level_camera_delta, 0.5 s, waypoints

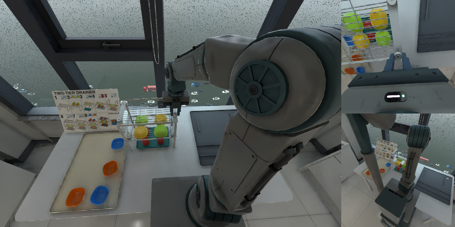R 22 464 413, 0 100 0, 100 0 5, 21. Base. Camera 790, 0 75 66, 100 0 0

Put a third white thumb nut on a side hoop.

R501517506499478500479 B500500500
